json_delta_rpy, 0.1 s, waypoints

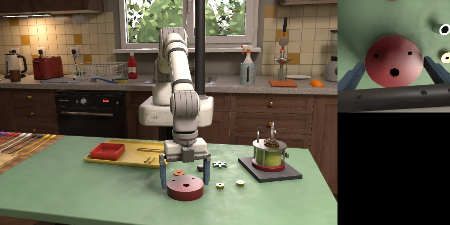R 752 170 32, -1 -1 -100, -34 94 -1, 110. Base. Camera 1568 271 438, -96 -17 -24, -17 99 -2

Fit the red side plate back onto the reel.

{"arm": {"position": {"x": 0.2, "y": 0.0, "z": -8.4}, "rotation": {"roll": 0.3, "pitch": 0.0, "yaw": -0.2}}, "base": {"forward": -0.3, "left": 0.0, "turn_left": 0.0}}
